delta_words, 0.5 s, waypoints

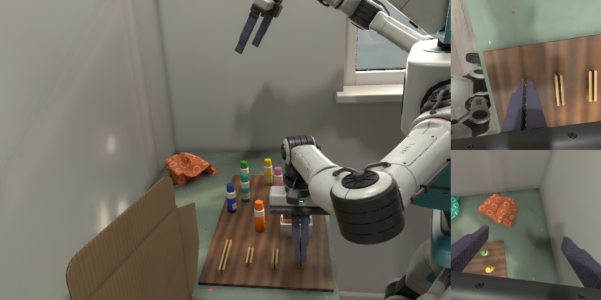R 61 190 1372, -45 87 22, 44 0 90, 128. L 131 587 786, 0 100 -1, -99 1 16, 3. Base. Camera 631, -3 37 93, 100 7 0

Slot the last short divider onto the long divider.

R right 0 L up 62 away 14 tipaway 1 cw 12 close 3 B500500500
